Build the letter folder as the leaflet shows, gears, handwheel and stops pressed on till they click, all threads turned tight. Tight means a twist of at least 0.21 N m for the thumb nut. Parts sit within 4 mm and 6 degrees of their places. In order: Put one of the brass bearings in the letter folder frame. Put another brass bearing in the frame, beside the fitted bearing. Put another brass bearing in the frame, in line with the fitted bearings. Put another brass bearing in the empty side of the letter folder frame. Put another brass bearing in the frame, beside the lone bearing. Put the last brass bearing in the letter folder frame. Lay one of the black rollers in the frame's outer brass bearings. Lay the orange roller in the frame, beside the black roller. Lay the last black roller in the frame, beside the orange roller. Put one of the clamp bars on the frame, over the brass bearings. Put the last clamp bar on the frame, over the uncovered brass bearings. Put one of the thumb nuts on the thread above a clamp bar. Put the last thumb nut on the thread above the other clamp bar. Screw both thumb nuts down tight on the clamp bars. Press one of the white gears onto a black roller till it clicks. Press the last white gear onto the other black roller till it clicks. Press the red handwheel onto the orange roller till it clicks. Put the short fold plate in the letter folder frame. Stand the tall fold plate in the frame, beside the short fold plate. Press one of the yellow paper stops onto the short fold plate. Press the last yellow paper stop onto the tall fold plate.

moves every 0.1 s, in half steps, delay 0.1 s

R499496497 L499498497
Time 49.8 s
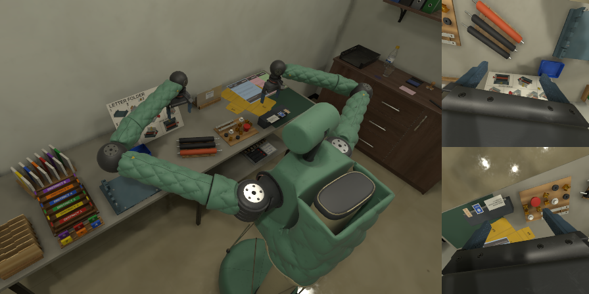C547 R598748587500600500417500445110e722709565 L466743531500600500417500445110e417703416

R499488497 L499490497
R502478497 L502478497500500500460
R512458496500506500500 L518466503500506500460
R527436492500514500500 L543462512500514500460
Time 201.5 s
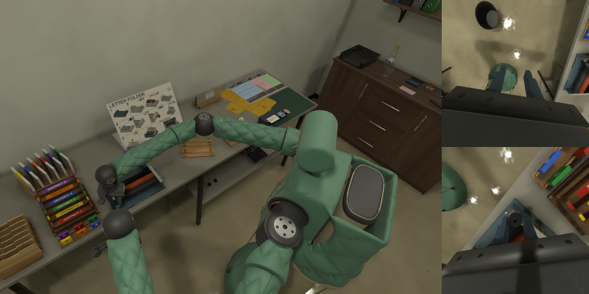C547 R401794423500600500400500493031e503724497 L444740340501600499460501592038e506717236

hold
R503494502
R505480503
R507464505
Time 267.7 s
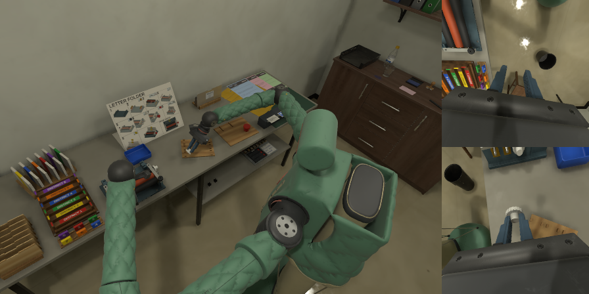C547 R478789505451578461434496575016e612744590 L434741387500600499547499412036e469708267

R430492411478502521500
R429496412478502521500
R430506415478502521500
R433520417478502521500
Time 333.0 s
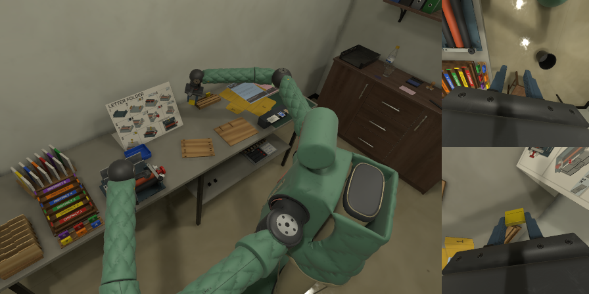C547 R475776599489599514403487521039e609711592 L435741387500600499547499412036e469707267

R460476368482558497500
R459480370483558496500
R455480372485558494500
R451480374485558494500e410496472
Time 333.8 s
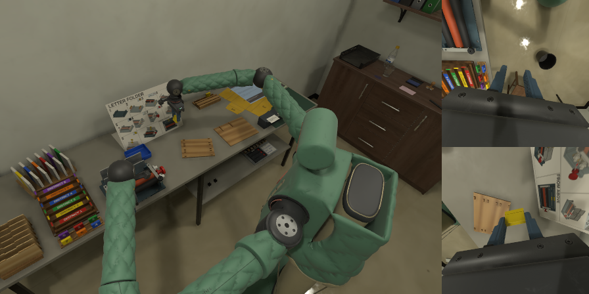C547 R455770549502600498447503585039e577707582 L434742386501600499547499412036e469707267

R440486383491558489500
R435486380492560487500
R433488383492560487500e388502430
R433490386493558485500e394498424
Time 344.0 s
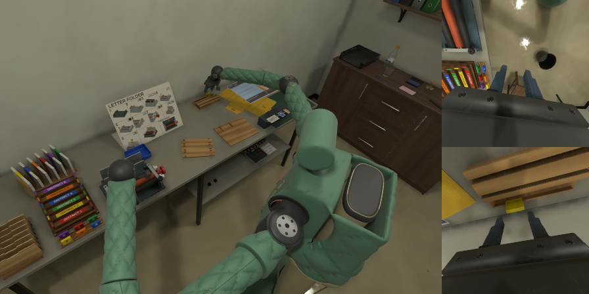C547 R504799674475592531423500436051e626723594 L435741387500600499547499412036e469707267

hold
hold
R502504497
R505512496498500499500
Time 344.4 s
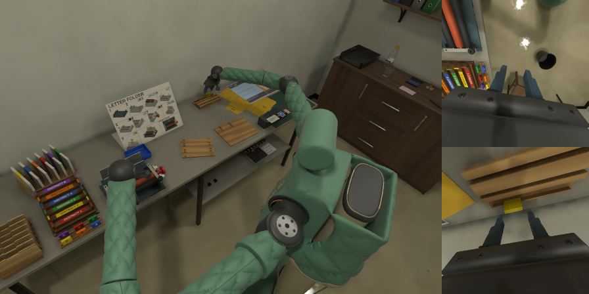C547 R503800674475592531423500436051e626723594 L435741387500600499547499412036e469707267

R505524496
R504530498498500499500
R502530497
R501520498
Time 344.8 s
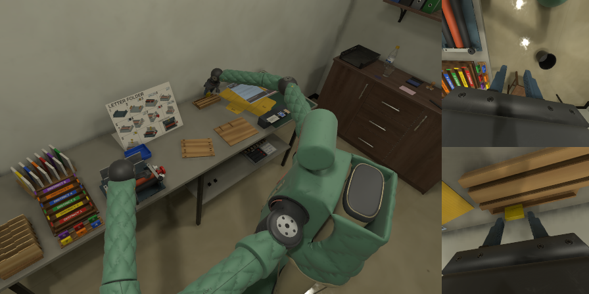C547 R504806673475592529423500436051e624726594 L435741387500600499547499412036e469707267

hold
hold
R502494497500500500460
R502496497500500500460
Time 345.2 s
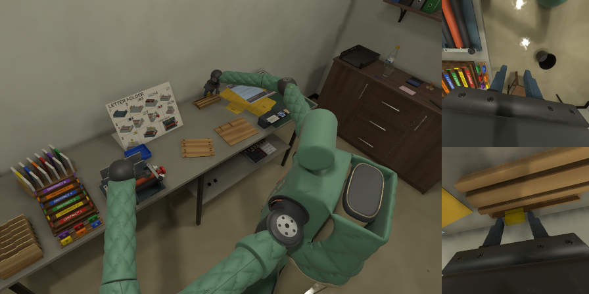C547 R504807673475592529423500436045e624726594 L435741387500600499547499412036e469707267

R501496498500500500460
R501496498500500500490
R501496498500500500490
R501496498500500500490
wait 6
R502496497
hold
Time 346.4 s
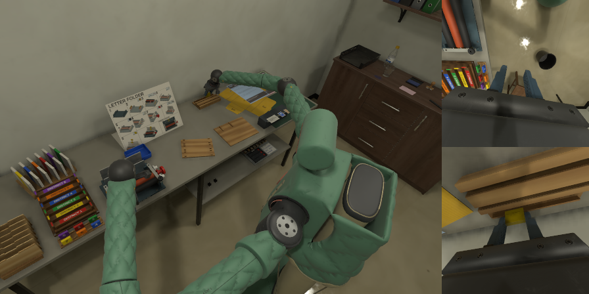C547 R504807674475592529423500436039e624726594 L435741387500600499547499412036e469707267

hold
R503496499
hold
R501494498
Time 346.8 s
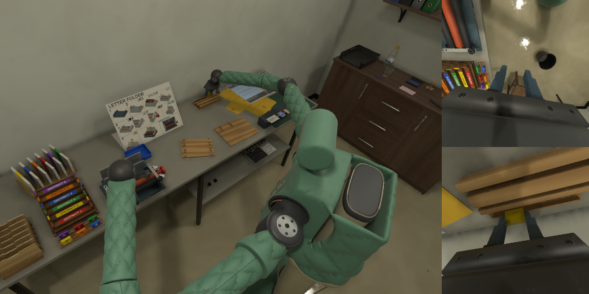C547 R504807674475592529423500436039e624726594 L435741387500600499547499412036e469707267

R501484498
R501466496
R499438484
R496418468
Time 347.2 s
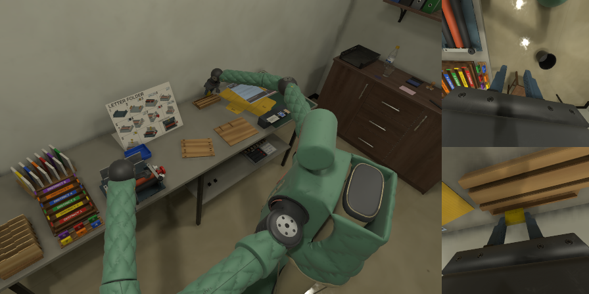C547 R504799672475592529423500436039e626724594 L435741387500600499547499412036e469707267

R486414432
R477422396e511470502
R469444372e504476501
R466464362e496482499
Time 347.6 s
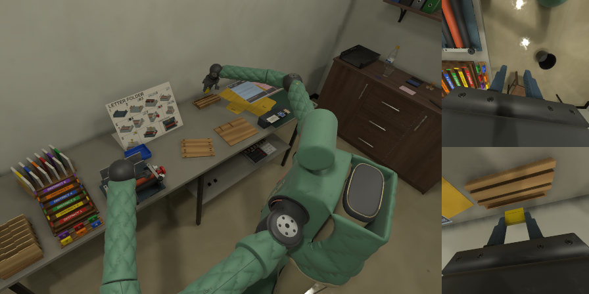C547 R500786655475592530423500436039e632718594 L435741387500600499547499412036e469707267

R462480362
R458482360
R454480359
R455480362e455490498
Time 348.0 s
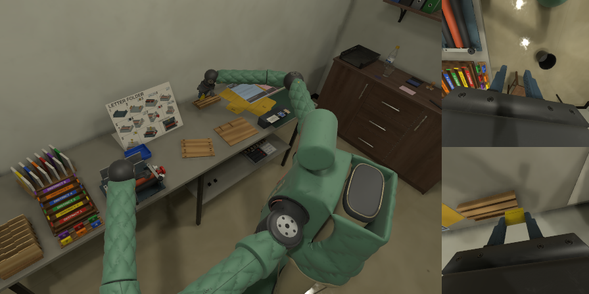C547 R490782623475592530423500436039e630716594 L435741387500600499547499412036e469707267

R453480363e442488496 Le492504509
R451480367e433490495
R447482366e422494493
R443478371
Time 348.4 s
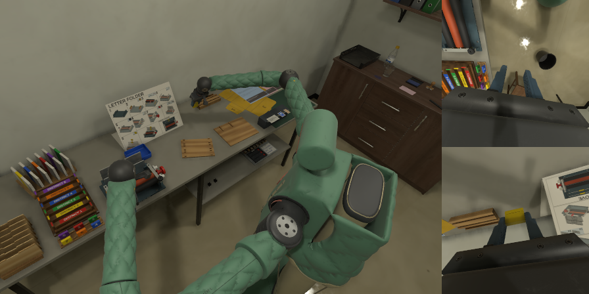C547 R479778595475592529423500436039e620713594 L434741387500600499547499412036e469708267

R440480369
R441482371
R438480375e398492478
R437480374e388490472
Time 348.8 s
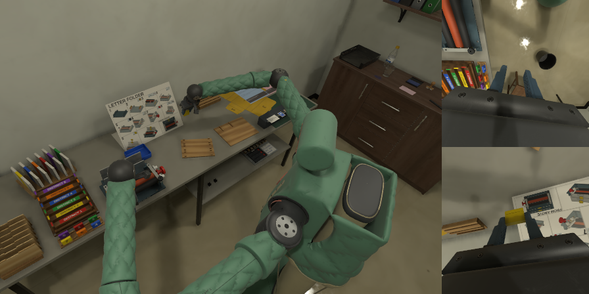C547 R466775569476592529423500436039e603711591 L434741387501600499547499412036e469708267

R433480376e383490465
R432482377e386490460
R428478380
R426478381
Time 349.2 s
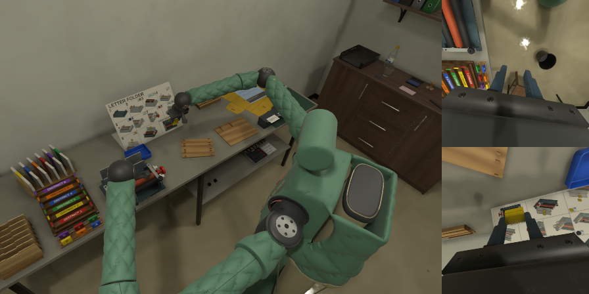C547 R453772547476592529423500436039e581708584 L434742386501600499547499412036e469709267

R423476383
R423480386
R417480384
R416480386
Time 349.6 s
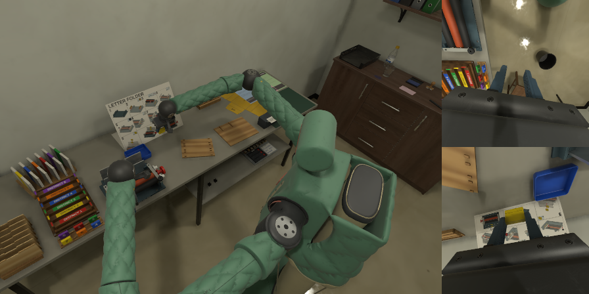C547 R436768523476593529423500436039e558706571 L434741387500600499547499412036e469708267

R415480390
R415478395
R412478395499500502500
R411482397
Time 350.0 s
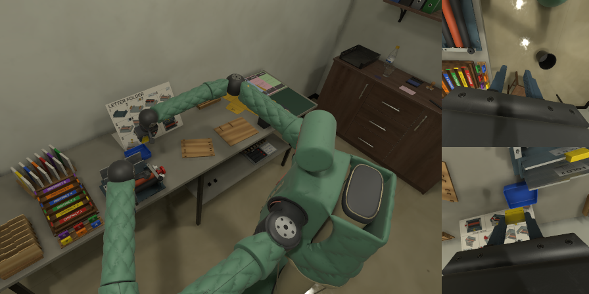C547 R417765500476593529423500436039e537705553 L434741386501600499547499412036e469708267

R410494399
R411508404
R427534423
R451554451
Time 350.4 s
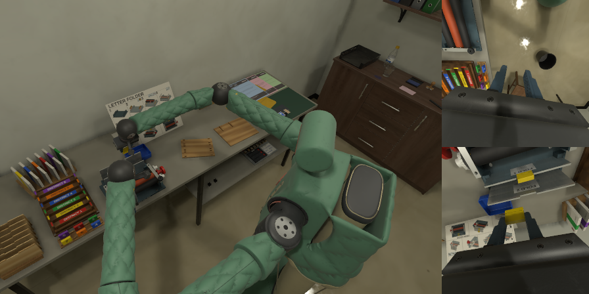C547 R399767480476593529423500436039e520707532 L434742386501600499547499411036e468708268

R476554479
R493536493
R502516501
R504504501498500499500
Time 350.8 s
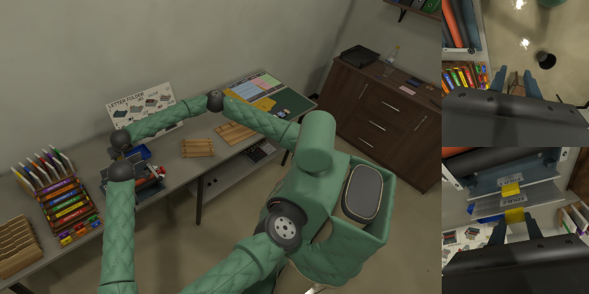C547 R395776477476593529423500436039e517712528 L434741387500600499547499411036e468708268

hold
R503496499500500500500
R502498501
R501500506498500499500
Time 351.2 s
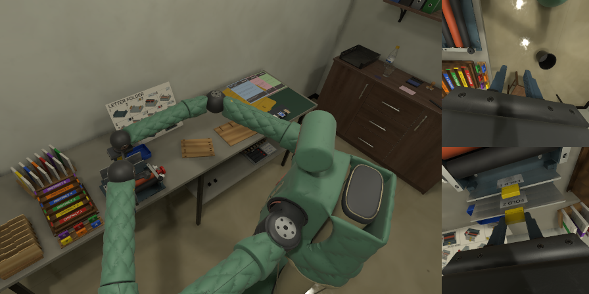C547 R395776477476593529423500436039e516712528 L434741386500600499547499412036e468708268

R500502507
R500506507499500497500
R499510504499500497500
R501512503
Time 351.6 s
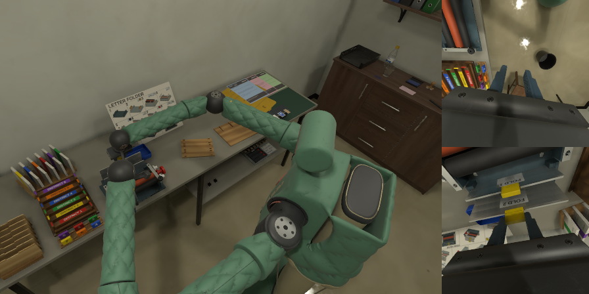C547 R394778478478594528423501436039e516713527 L434741386500600499547499412036e468708268

R502516501
R503516499
R504518501
R503522502
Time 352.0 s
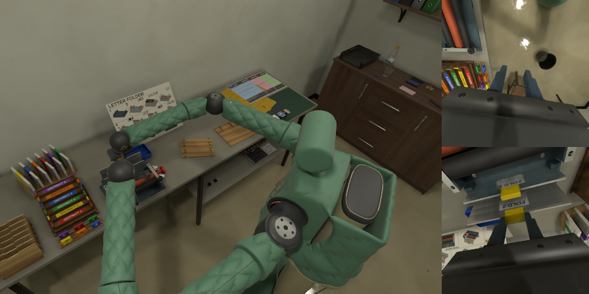C547 R394780478477593528423500436039e516714527 L435741386500600499547499412036e468708268

R503528502
hold
hold
hold
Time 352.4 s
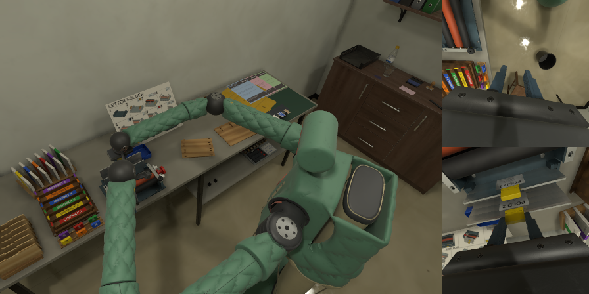C547 R394780478477593528423500436039e516715527 L435741386500600499547499412036e468708268

hold
R503524502
R503518502
R503510502
R503500502
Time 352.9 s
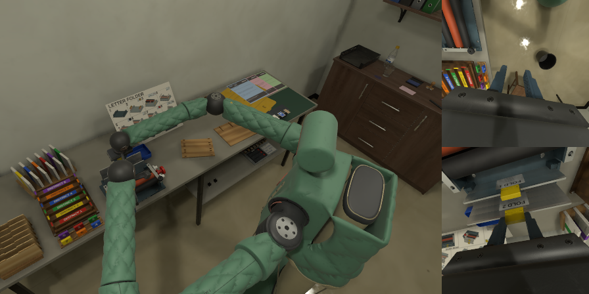C547 R394780478477593528423500436039e516715527 L434742387501600499547499412036e468708268

R503494502
R503490502
hold
hold
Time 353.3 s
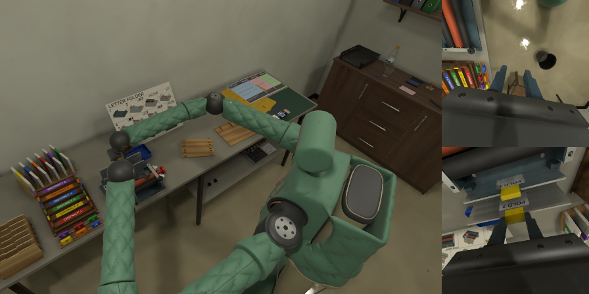C547 R394780478478593528423500436039e516714527 L434742387501600499547499412036e468708268

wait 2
R503494502
R503498502500500500510
R503500502500500500509
hold
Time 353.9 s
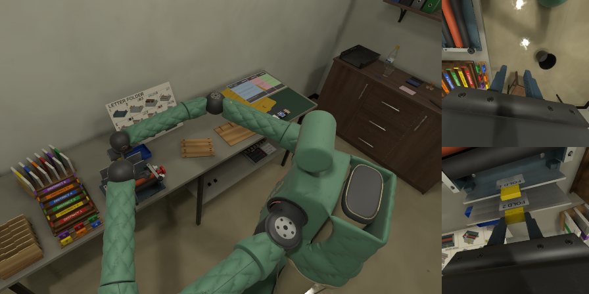C547 R394780478477593528423500436039e516714527 L434741386500600499547499412036e468708268

hold
hold
hold
hold
R503496499
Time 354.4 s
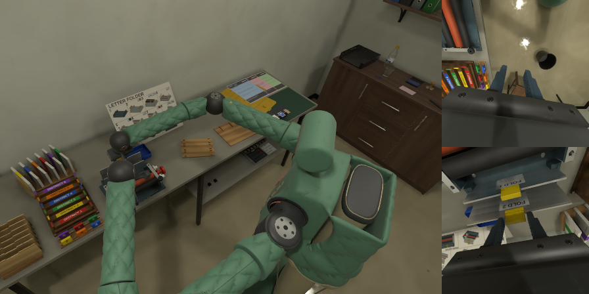C547 R394780479478593528423500436048e516714527 L434741387501600499547499412036e468708268

R504492498
R503482499
R504466501
R506436499
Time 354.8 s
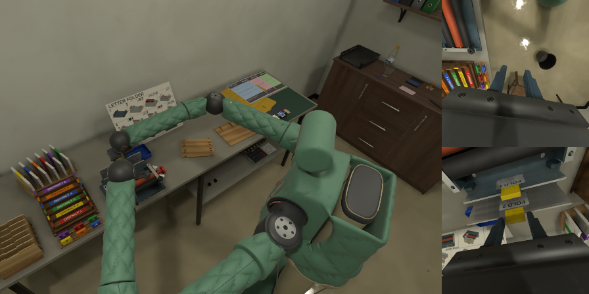C547 R394777478478593528423500436048e516713527 L434741386500600499547499412036e468708268

R511410491500500500540
R524398475500500500540
R538398458500500500540
R551414443500500500530
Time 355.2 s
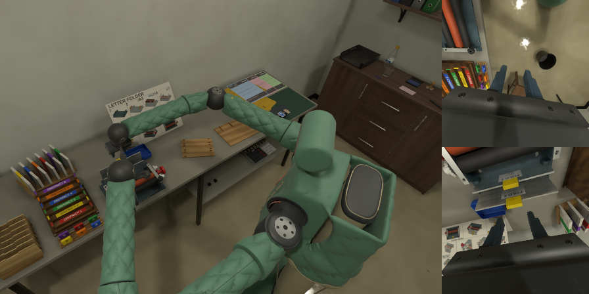C547 R398759474478593528423500436082e518702528 L434741386500600499547499412036e468708268

R561428430
R564446428
R559458432
R545482449
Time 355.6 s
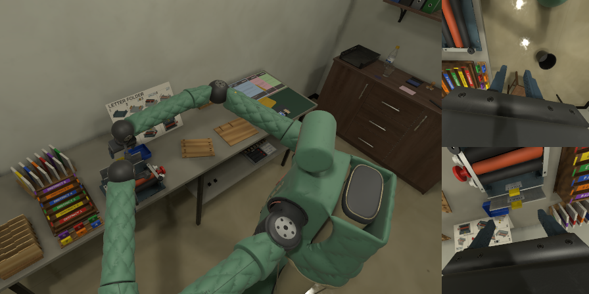C547 R409747461477593528423500436090e519695528 L434741386500600499547499412036e468708268

R529502469
R514510490
hold
hold
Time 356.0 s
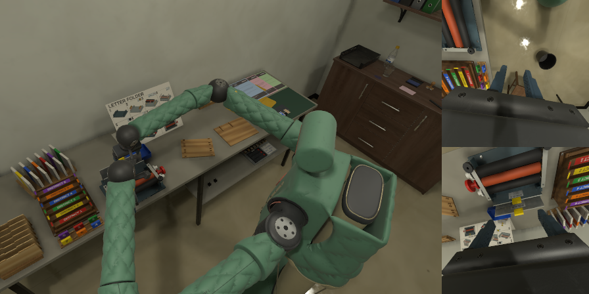C547 R413748455477593528423500436090e518695527 L434741387501600499547499412036e468708268

hold
hold
hold
R503496502
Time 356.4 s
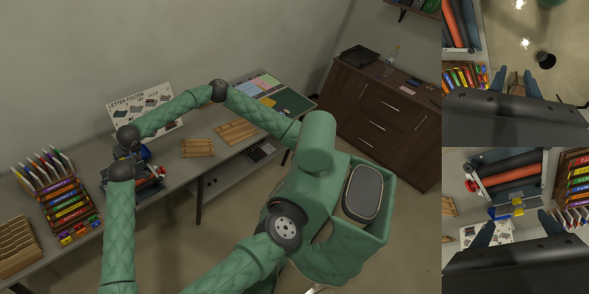C547 R413747455478593528423500436090e518695527 L434741386500600499547499412036e468708268

hold
R505496503
hold
hold
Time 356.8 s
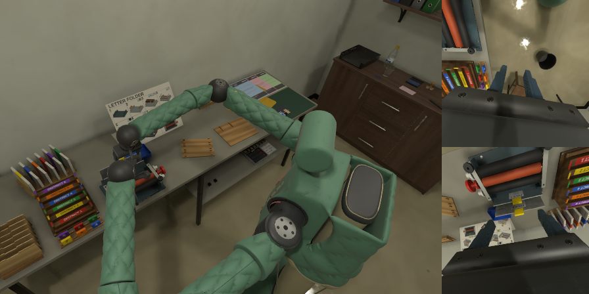C547 R414747456478593528423500436090e519695528 L434741387500600499547499412036e468708268

hold
hold
hold
hold
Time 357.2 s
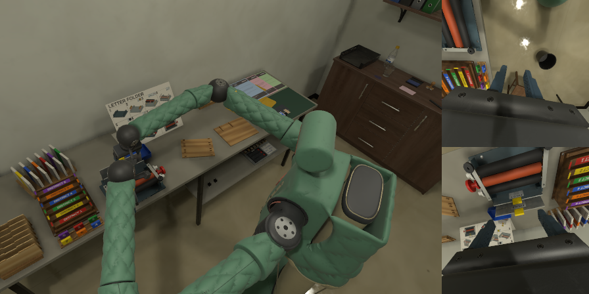C547 R414747456478593528423500436090e519695528 L434741386500600499547499412036e468708268

hold
hold
hold
hold
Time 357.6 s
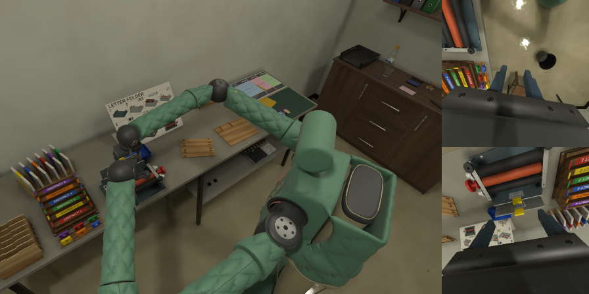C547 R414747456478593528423500436090e519695528 L434741386500600499547499412036e468708268

done
